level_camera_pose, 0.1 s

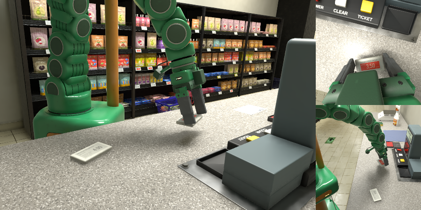R 109 203 617, 30 94 -15, -46 1 -89, 86. Camera 266, 1 28 96, 100 -4 0
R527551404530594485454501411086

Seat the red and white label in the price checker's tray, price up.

R530551396527594480441499419079
